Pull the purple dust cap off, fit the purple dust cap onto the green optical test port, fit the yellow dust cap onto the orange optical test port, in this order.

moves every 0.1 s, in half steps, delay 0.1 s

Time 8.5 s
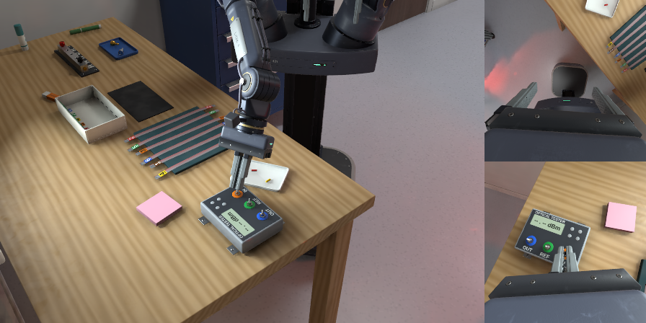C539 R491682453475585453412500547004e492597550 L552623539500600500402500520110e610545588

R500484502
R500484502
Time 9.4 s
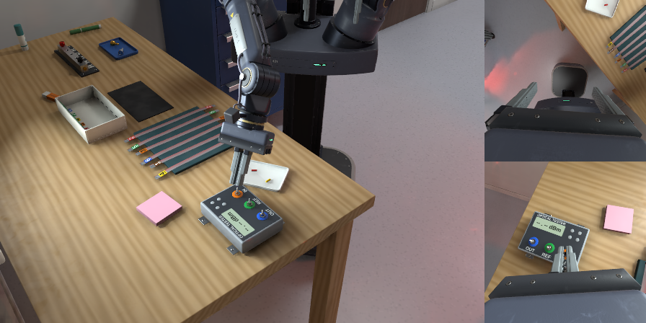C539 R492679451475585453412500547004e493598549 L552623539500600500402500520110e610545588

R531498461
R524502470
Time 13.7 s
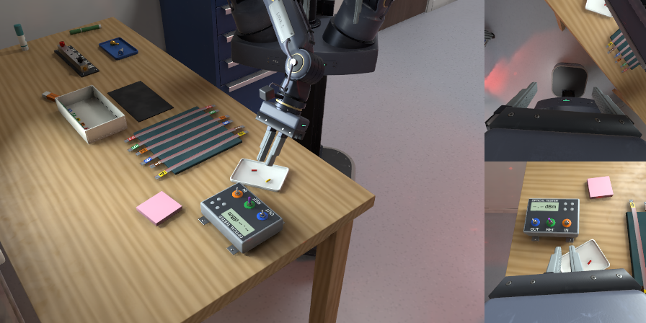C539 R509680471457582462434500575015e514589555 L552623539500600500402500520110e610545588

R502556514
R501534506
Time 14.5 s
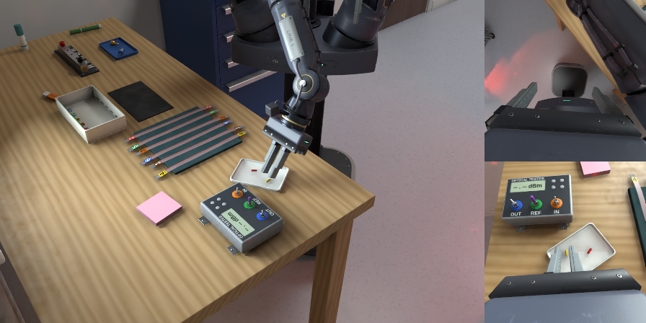C539 R510691473457583464436500577015e515594553 L552623539500600500402500520110e610545588

R498504502524502470500
R501508504532502459500
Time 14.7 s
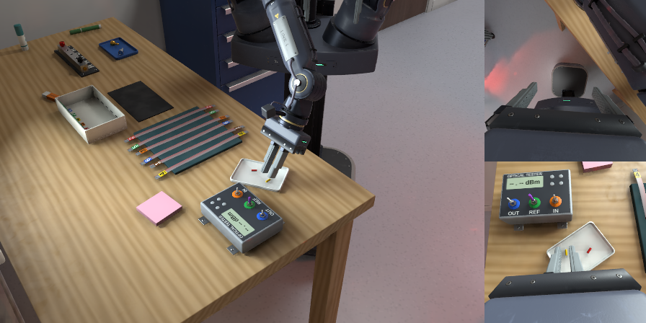C539 R510691473465589472437500578015e509595551 L552623539500600500402500520110e610545588

R500506502536502454500
R501508504536502454500
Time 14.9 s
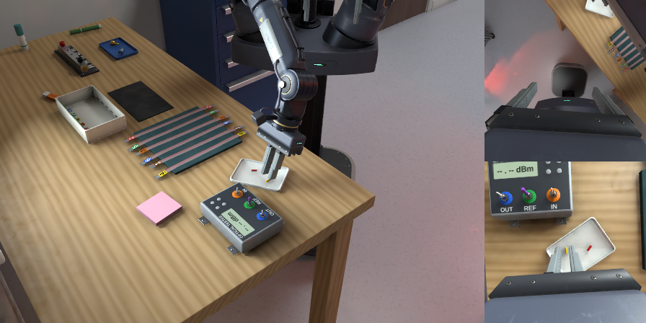C539 R510692473479596484438500578015e500599549 L552623539500600500402500520110e610545588

R501510506529500463500
R499512504520500473500
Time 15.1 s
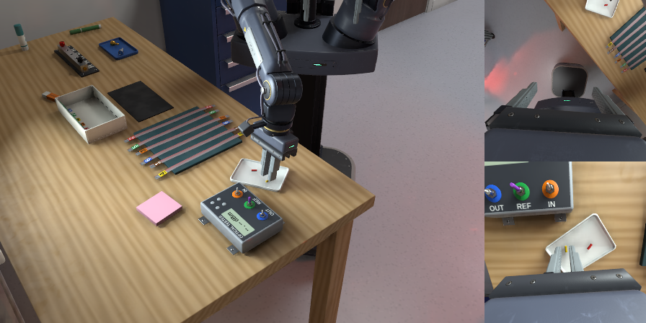C539 R510693473493600495438500578015e495605547 L552623539500600500402500520110e610545588

R500514502512500484500
R500518502505500493485
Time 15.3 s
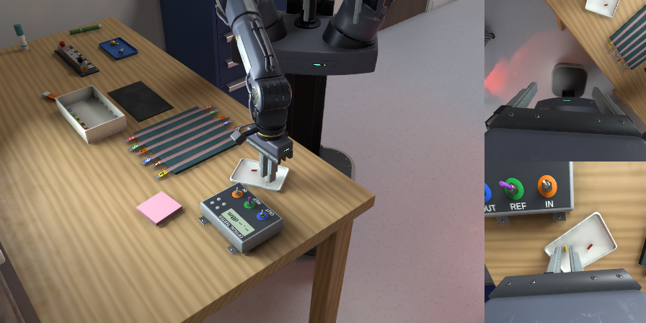C539 R510694473499600499438500578015e494608546 L552623539500600500402500520110e610545588

hold
R500502502
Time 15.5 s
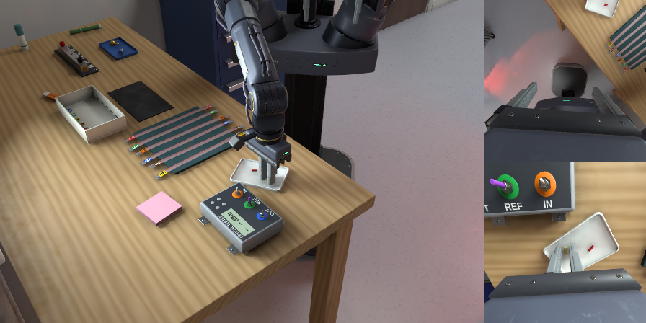C539 R510696473500600500438500578015e493611546 L552623539500600500402500520110e610545588

hold
hold
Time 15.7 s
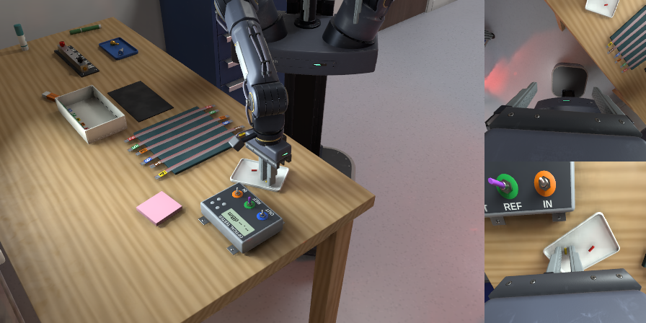C539 R510696473500600500438500578004e493611546 L552623539500600500402500520110e610545588

hold
hold
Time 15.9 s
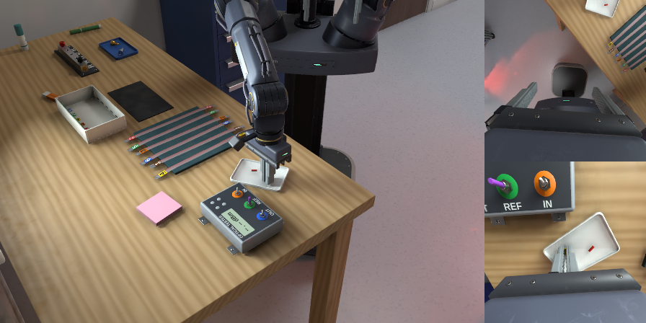C539 R510696473500600500438500578004e493611546 L552623539500600500402500520110e610545588

hold
R501492504500504500500
R501486504500512500500
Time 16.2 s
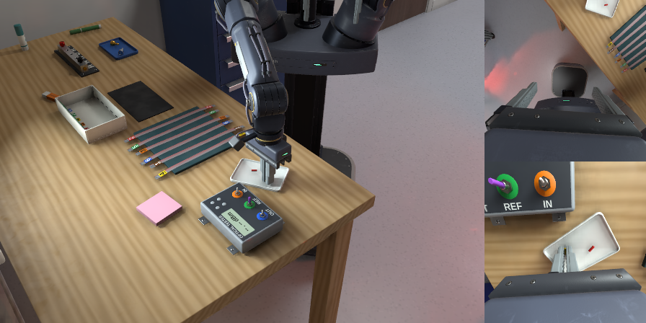C539 R510696474500600500438500579004e493611546 L552623539500600500402500520110e610545588

R501486504500526500500
R500492502500542500500
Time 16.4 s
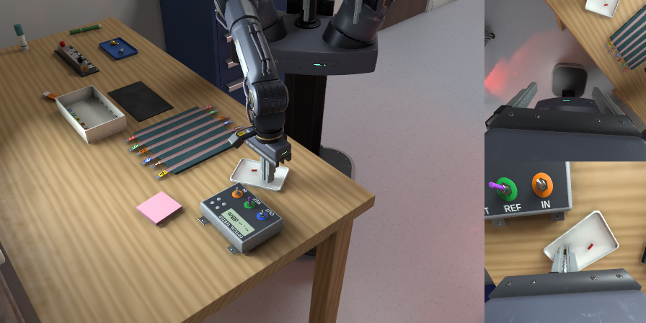C539 R510694474500600500445500584004e494610546 L552623539500600500402500520110e610545588

R500496502500554500500
R500498502500560500500
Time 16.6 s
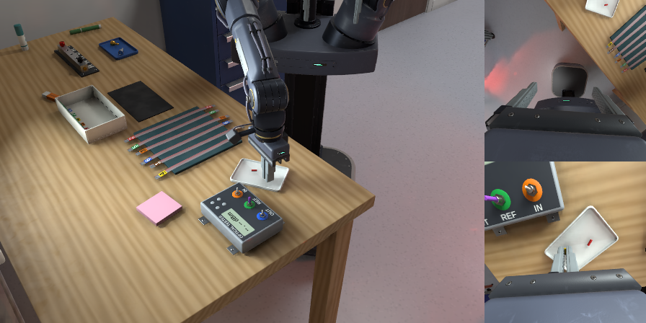C539 R510694474500600500462500592004e494609546 L552623539500600500402500520110e610545588

R500498502500560500500
R498498502500556500500
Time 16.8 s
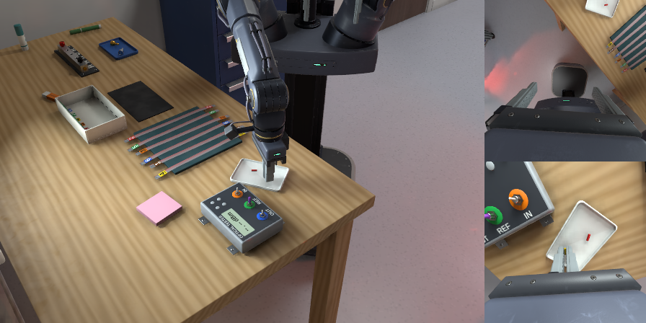C539 R510694474500600500482500598004e495609546 L552623539500600500402500520110e610545588

R498500502500548500500
R498504502498538500500
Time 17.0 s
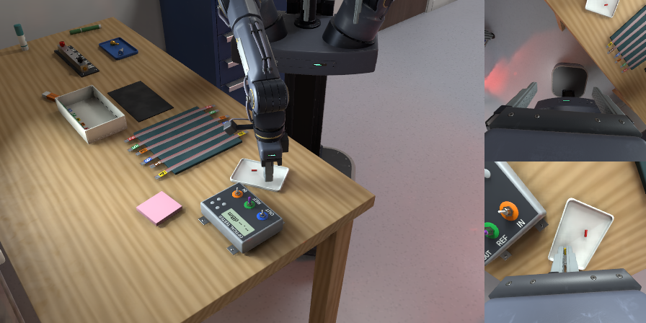C539 R510694474500600500500500600004e495609546 L552623539500600500402500520110e610545588

R501508504498522500500
R501510504500512500511
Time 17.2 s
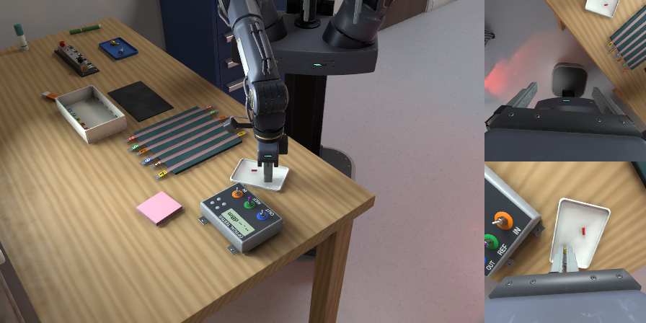C539 R510695474500600500510500600004e496609546 L552623539500600500402500520110e610545588

hold
hold
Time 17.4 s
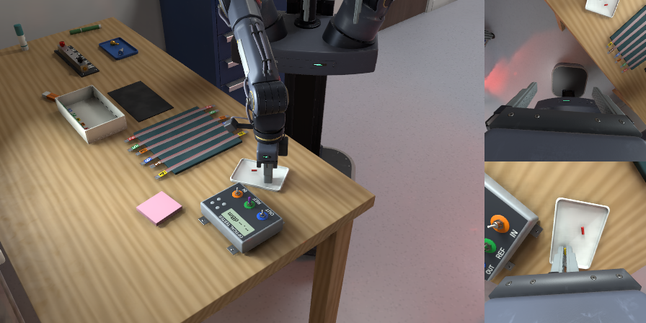C539 R510696474500600500512500599004e496609546 L552623539500600500402500520110e610545588

hold
hold
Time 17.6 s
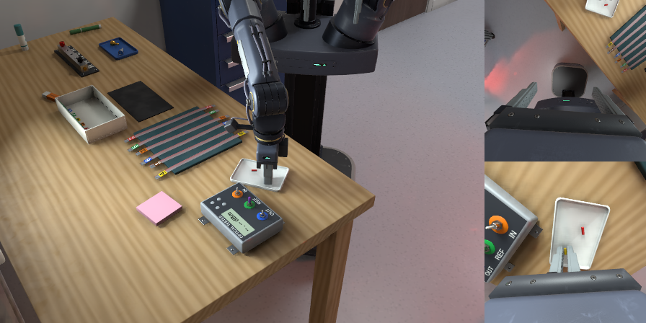C539 R510696474500600500512500599014e496610546 L552623539500600500402500520110e610545588

R500500502
hold
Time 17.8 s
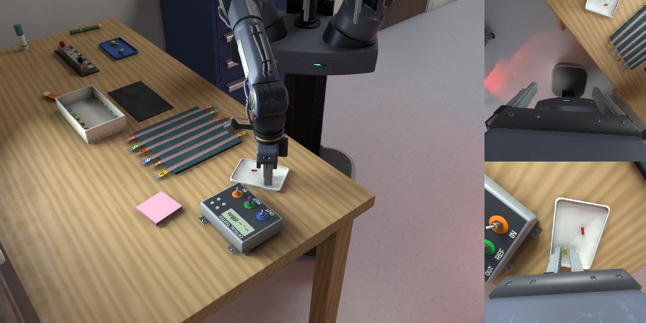C539 R510696474500600500512500599015e496610546 L552623539500600500402500520110e610545588

hold
hold
R498486502
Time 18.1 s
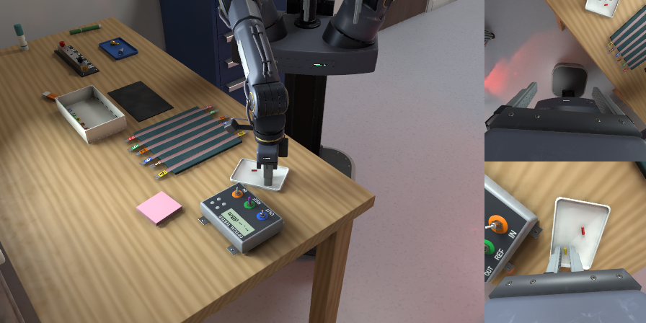C539 R510696474500600500512500599015e496610546 L552623539500600500402500520110e610545588

R498474502500498500500
R500472500500488500500
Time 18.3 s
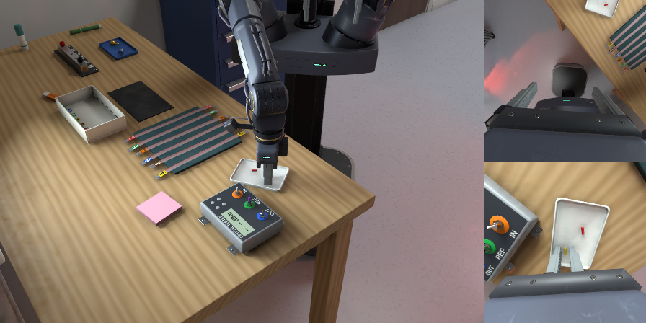C539 R510694474500600500511500599015e496608546 L552623539500600500402500520110e610545588

R500480500500474500500
R500482498500458500500
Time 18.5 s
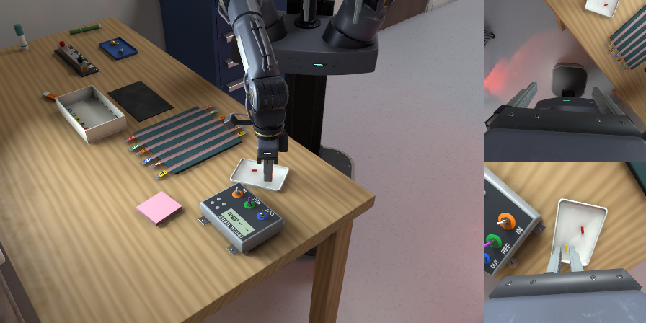C539 R510692473500600500503500600015e496608546 L552623539500600500402500520110e610545588

R498482498500446500500
R498482498500438500500
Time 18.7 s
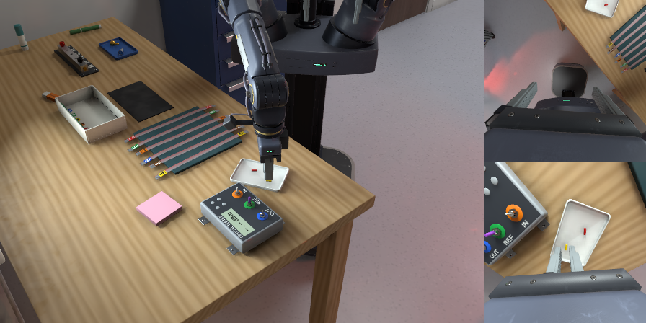C539 R510690473500600500484500599015e495608546 L552623539500600500402500520110e610545588

R498484498500436500500
R500484498500434500500
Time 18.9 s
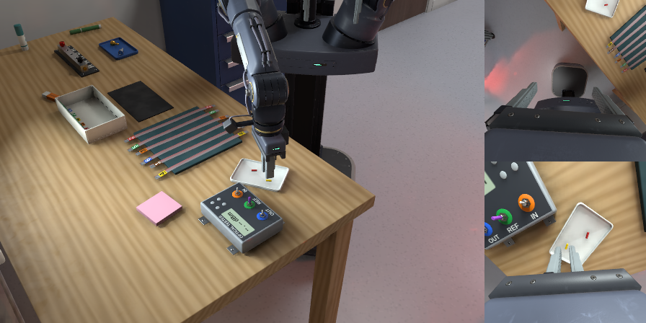C539 R510689472500600500463500593015e495608546 L552623539500600500402500520110e610545588

R500486498500436500500
R500488498498436498500e490508498
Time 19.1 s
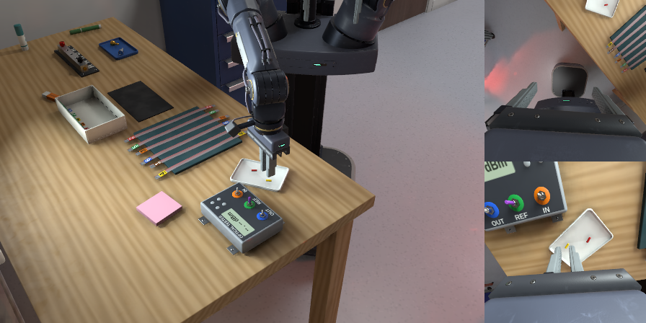C539 R510687472500600500442500582015e495608546 L552623539500600500402500520110e610545588

R502490498497436496500e487510496
R502492500497436494500
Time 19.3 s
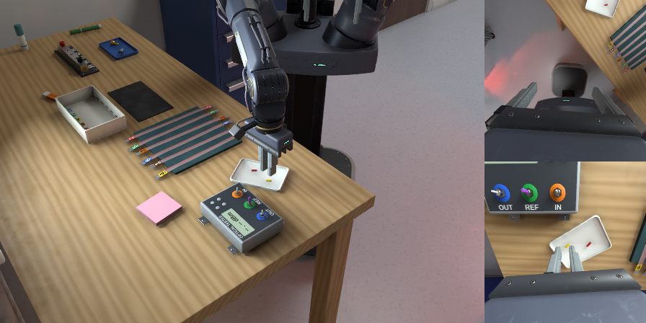C539 R510686472501600500425501566015e493609546 L552623539500600500402500520110e610546588

R502494500497436494500
R502496500497436492500
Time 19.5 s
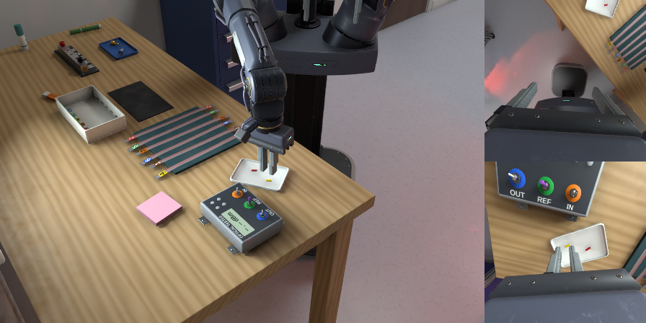C539 R510686471503600499412503548015e492608546 L552623539500600500402500520110e610545588

R502498502497438490500
R502500502494438487500
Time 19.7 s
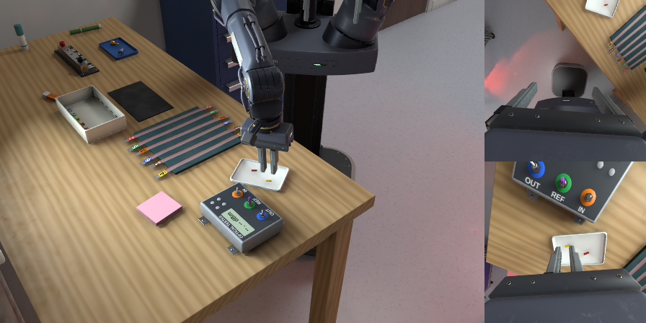C539 R510686471507600499404507527015e491609546 L552623539500600500402500520110e610545588

R502500502492438487500
R502500502490438485500
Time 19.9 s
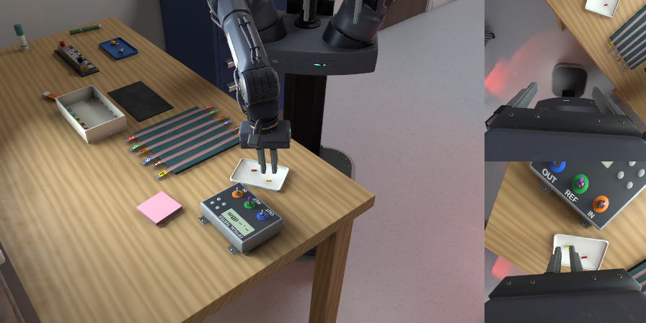C539 R510686471512599499401512505015e488609547 L552623539500600500402500520110e610545588

R505502503488438486500
R503502504485440484500
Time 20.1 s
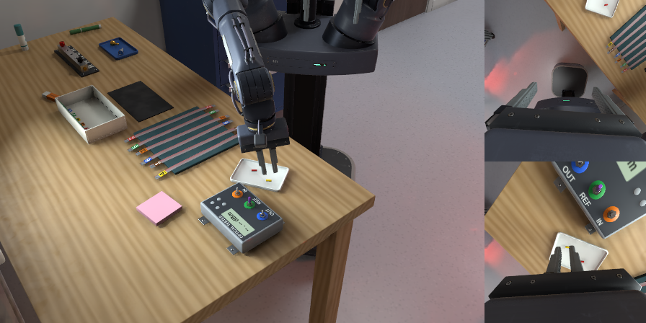C539 R511686471517598498403517483015e485610547 L552623539500600500402500520110e610545588

R503502506484438484500
R501504506481440483500
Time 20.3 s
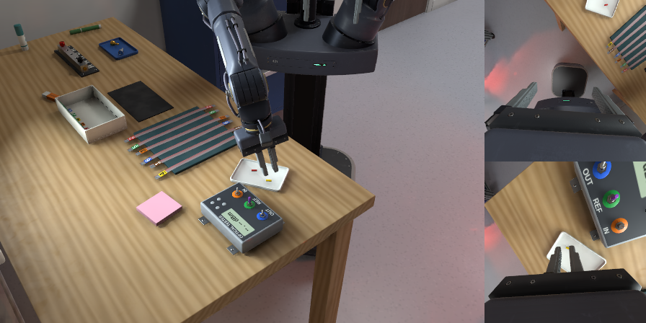C539 R511687471524597497410521461015e481610547 L552623539500600500402500520110e610545588

R503504506481442483500
R501504504479442483500
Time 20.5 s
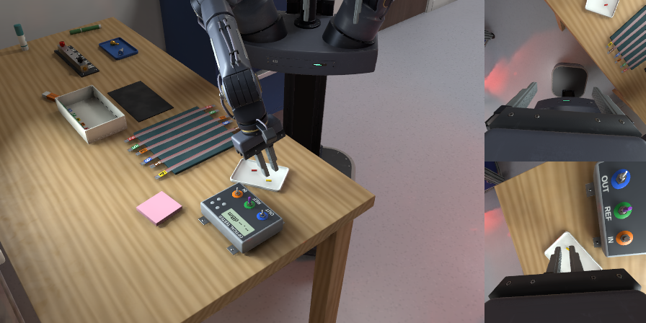C539 R511687472530595496422523442015e478611548 L552623539500600500402500520110e610545588

R501506506477442483500
R501506508473442482500
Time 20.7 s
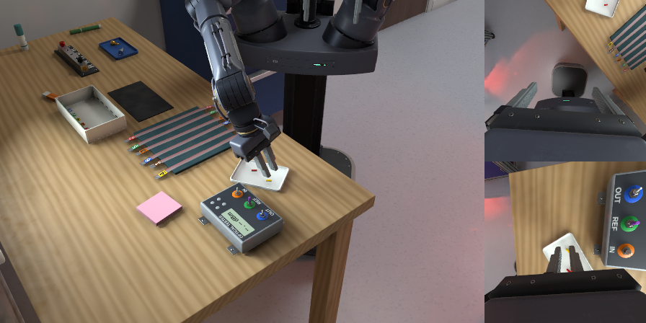C539 R511688472537593496437522426015e474613549 L552623539500600500402500520110e610545588

R501506508471444480500
R499506506471448482500
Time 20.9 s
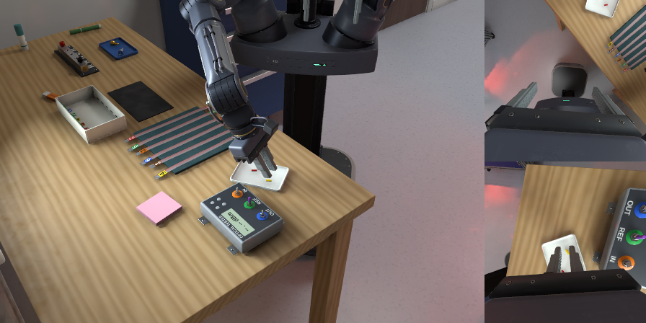C539 R511689472544590495455517412015e470615550 L552623539500600500402500520110e610545588

R499506506473454484500
R499504504476462485500
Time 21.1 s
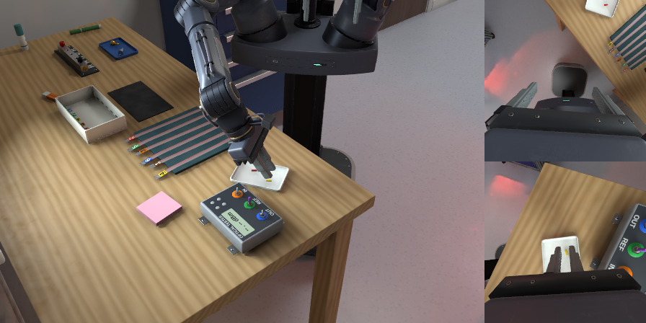C539 R511690473550586494471511405015e467618550 L552623539500600500402500520110e610545588

R499504504480472489500e479526507
R501502504485480492500
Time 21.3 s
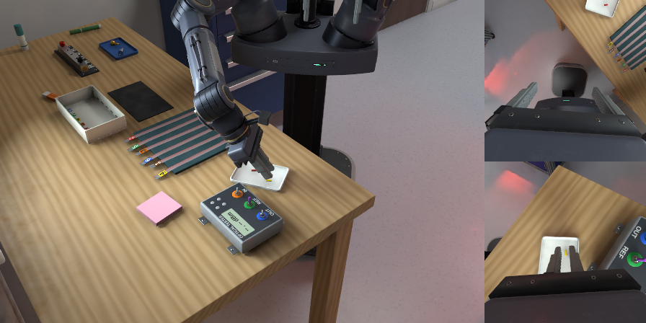C539 R511690473554584494480506402015e466619551 L552623539500600500402500520110e610545588

R499502504489486496500
R499500504493492497500
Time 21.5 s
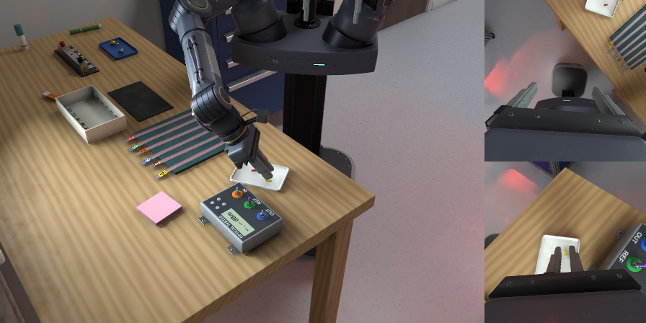C539 R511691473556582493487501401015e463622552 L552623539500600500402500520110e610545588

hold
R502498502500500500500
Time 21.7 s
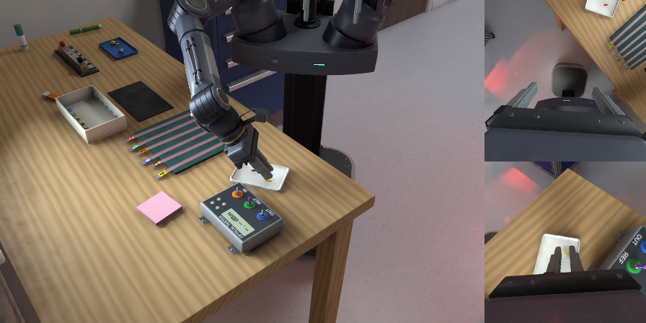C539 R511691474557582493489500401015e463622552 L552623539500600500402500520110e610545588

hold
hold
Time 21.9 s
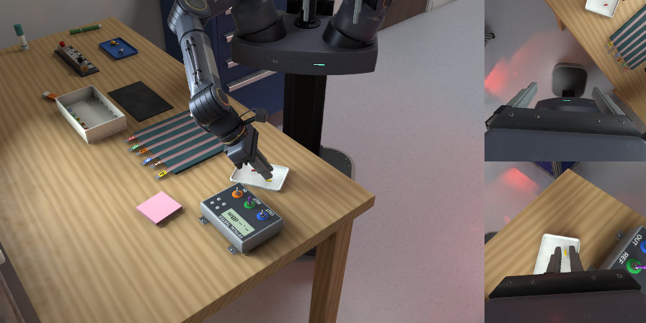C539 R511691473557582493489500401015e463622552 L552623539500600500402500520110e610545588

R501510504
R503520504
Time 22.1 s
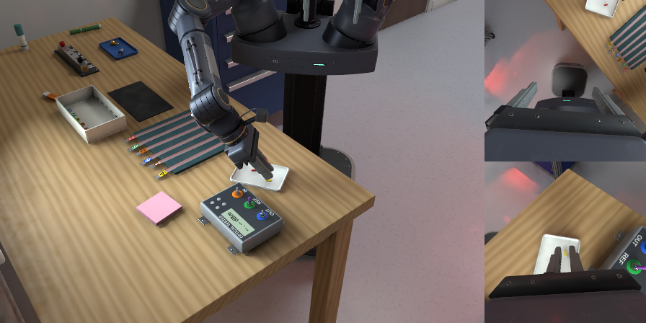C539 R511691473557582493488500401015e463622552 L552623539500600500402500520110e610545588

R503524504
R502518502
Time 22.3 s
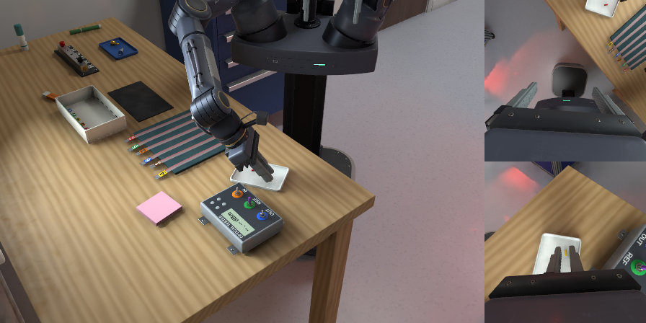C539 R512694474557582493489500401015e463624552 L552623539500600500402500520110e610545588

hold
hold
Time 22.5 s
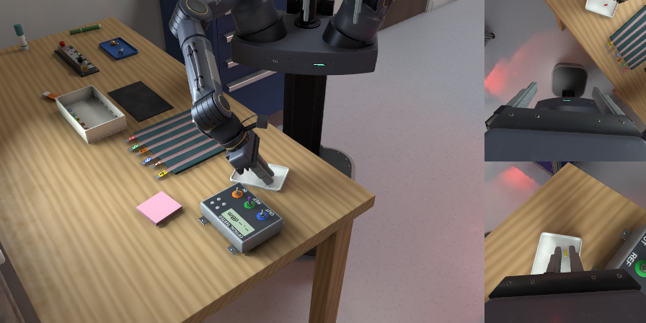C539 R512695474557582493488500401015e464624551 L552623539500600500402500520110e610545588

hold
R500498502
R500496502
hold
R502496502500500500485
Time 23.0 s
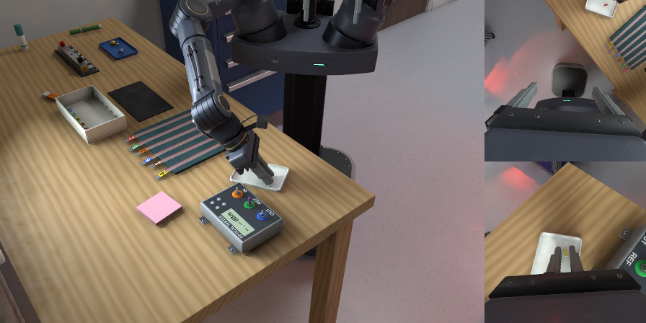C539 R512695474557582493488500401015e464624551 L552623539500600500402500520110e610545588

hold
hold
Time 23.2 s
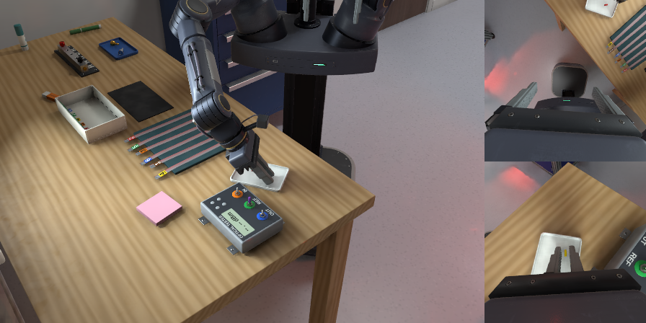C539 R512695474557582493488500401010e464624551 L552623539500600500402500520110e610545588

hold
hold
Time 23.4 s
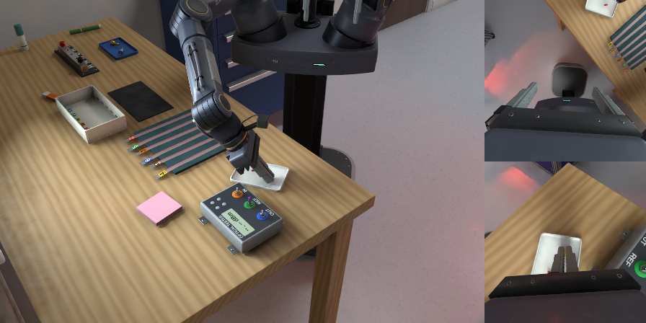C539 R512695474557582493488500401004e464624551 L552623539500600500402500520110e610545588

hold
R501482504
R500460502498498502500
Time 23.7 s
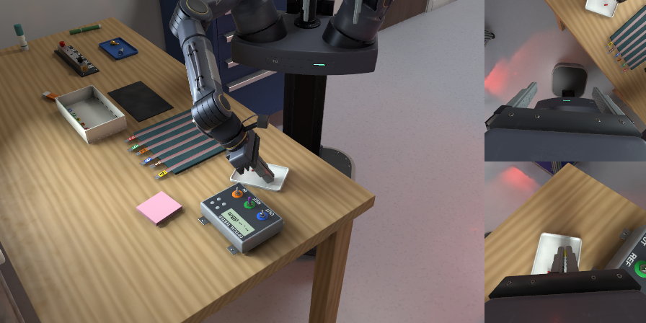C539 R512695474557582494488500401004e464624551 L552623539500600500402500520110e610545588

R496430499495498509500
R493412495492496517500
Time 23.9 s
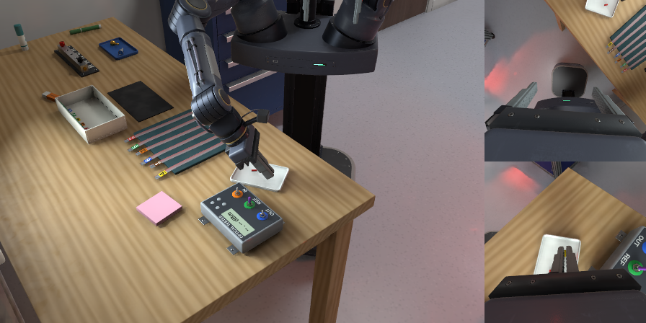C539 R512688473555583493489499401004e463619552 L552623539500600500402500520110e610545588

R486412488487492532500
R481430483482488545500
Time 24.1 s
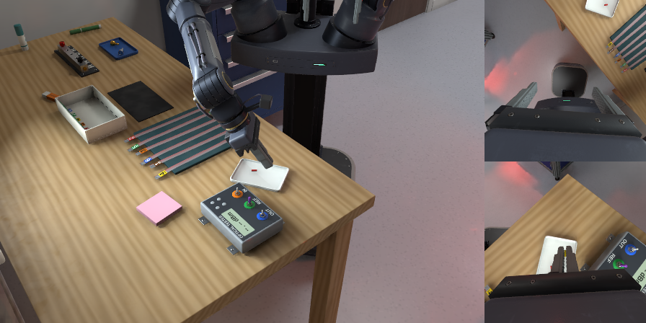C539 R510678472547588490492493401004e465610553 L552623539500600500402500520110e610545588

R477452479480486556500
R474466478479484560500e554450494
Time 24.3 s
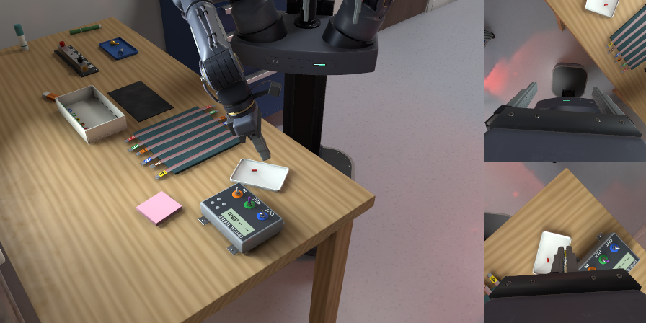C539 R508674470535593487497488401004e467606553 L552623539500600500402500520110e610545588

R474480476481482561500
R474488476483482563500
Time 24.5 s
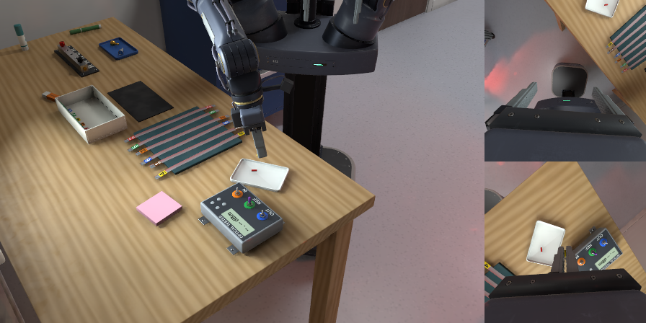C539 R505671467511598480509480403004e475599552 L552623539500600500402500520110e610546588

R474496476485484563500
R474500476485484565500
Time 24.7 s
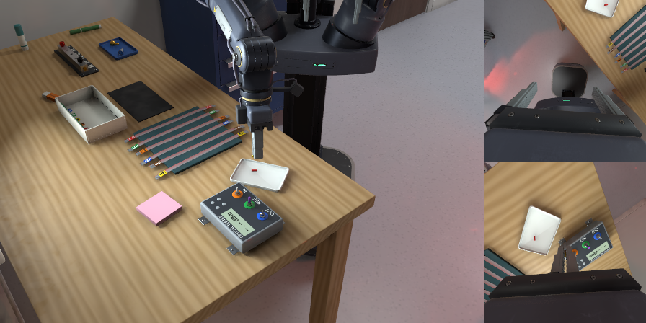C539 R502670464490596475520478405004e482597551 L552623539500600500402500520110e610545588

R474504478489486562500
R474504478491486564500
